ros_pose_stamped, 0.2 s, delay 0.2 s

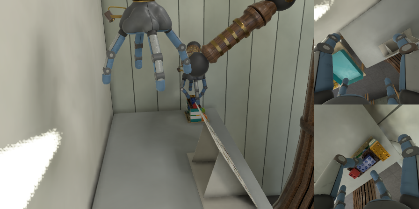R 294 -677 140, 0 0 -100, -98 22 0, 42, tips 0 -31 178, 122 0 174, 0 30 178, -122 0 173. L 773 152 552, 0 0 -100, 0 -100 0, 195, tips 0 110 179, 110 0 179, 0 -110 179, -110 0 179. Camera 964 912 769, -25 -90 -37, -96 28 -5
right_pose: {position: {x: 0.2938, y: -0.6769, z: 0.1400}, orientation: {x: -0.625, y: 0.780, z: 0.001, w: 0.000}}
right_gripper: {position: 0.0416}
right_thumb: {thumb_x: 0.0000, thumb_y: -0.0308, thumb_z: 0.1776}
right_index: {index_x: 0.1219, index_y: 0.0000, index_z: 0.1739}
right_middle: {middle_x: 0.0004, middle_y: 0.0305, middle_z: 0.1778}
right_ring: {ring_x: -0.1223, ring_y: -0.0002, ring_z: 0.1735}
left_pose: {position: {x: 0.7729, y: 0.1515, z: 0.5515}, orientation: {x: -1.000, y: 0.000, z: 0.001, w: 0.001}}
left_gripper: {position: 0.1954}
left_thumb: {thumb_x: 0.0000, thumb_y: 0.1097, thumb_z: 0.1788}
left_index: {index_x: 0.1098, index_y: 0.0000, index_z: 0.1788}
left_middle: {middle_x: 0.0000, middle_y: -0.1097, middle_z: 0.1789}
left_ring: {ring_x: -0.1098, ring_y: 0.0000, ring_z: 0.1788}

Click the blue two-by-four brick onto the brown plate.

right_pose: {position: {x: 0.2725, y: -0.6415, z: 0.1954}, orientation: {x: -0.629, y: 0.778, z: 0.001, w: 0.000}}
right_gripper: {position: 0.0897}
right_thumb: {thumb_x: 0.0000, thumb_y: -0.0540, thumb_z: 0.1792}
right_index: {index_x: 0.1446, index_y: 0.0000, index_z: 0.1585}
right_middle: {middle_x: 0.0004, middle_y: 0.0549, middle_z: 0.1793}
right_ring: {ring_x: -0.1454, ring_y: -0.0001, ring_z: 0.1588}
left_pose: {position: {x: 0.7732, y: 0.1513, z: 0.5510}, orientation: {x: -1.000, y: 0.000, z: 0.001, w: 0.000}}
